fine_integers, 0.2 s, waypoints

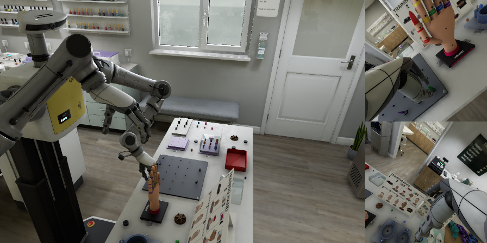R 515 -259 573, 0 0 -100, 100 0 0, 104, tips 9 -10 133, 25 112 135, 7 113 135, -11 113 131. L 413 118 44, 0 0 -100, -99 11 0, 6, tips 16 -35 134, 17 -67 135, 7 -47 80, -11 -44 71. Base. Camera 811 -812 951, -20 85 -49, 97 24 1
51450,-25911,57259,-22197,-22201,15,10370,876,-996,13308,2489,11225,13492,652,11269,13534,-1137,11308,13134,41271,11768,4380,-20976,23366,-45,624,1593,-3462,13414,1659,-6668,13522,718,-4744,7953,-1075,-4370,7094,0,0,0

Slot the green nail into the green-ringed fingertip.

51467,-25927,57247,-22201,-22205,4,10370,877,-993,13308,2491,11222,13493,655,11266,13535,-1140,11305,13136,41256,11813,3685,-20978,23377,-61,619,1556,-3404,13437,1629,-6653,13517,714,-4748,7967,-1077,-4308,7052,-1,-7,-4
